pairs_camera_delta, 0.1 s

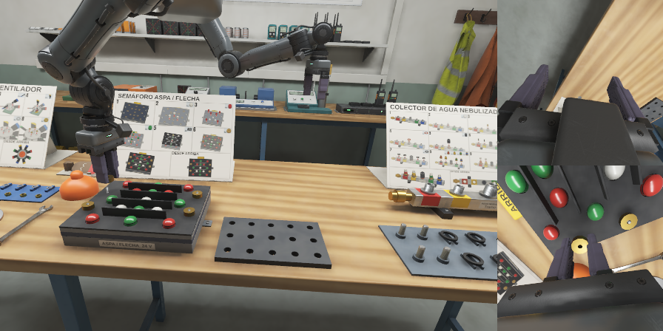R -356 25 682, -4 92 38, -30 35 -89, 25. L 249 -273 1030, -4 92 38, 30 37 -88, 94. Base. Camera 399, 4 -92 -38

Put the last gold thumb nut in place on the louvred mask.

R: position x=-11 y=+3 z=+5 rotation rx=+0.4 ry=-9.7 rz=-4.0 grip=-24 | L: position x=+0 y=+0 z=+0 | base forward=+0 left=+0 turn_left=+0.0
